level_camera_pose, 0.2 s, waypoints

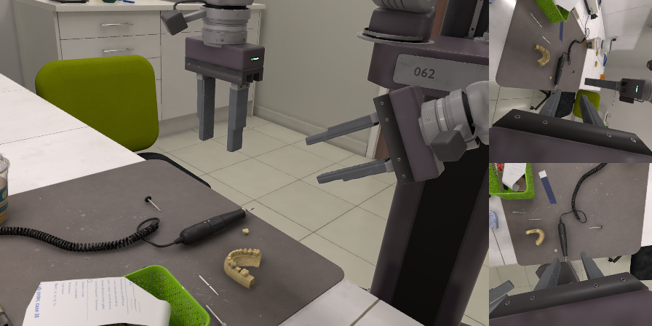R -21 238 609, 1 100 1, -77 0 64, 48. L 125 231 538, -76 50 42, -35 -85 39, 44. Camera 393, 3 42 91, 100 -7 0
R495559402501600501423500564048 L531558384424550542465415539044

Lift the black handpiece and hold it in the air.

R493573397500600500428500570048 L520564386408519535494407535044
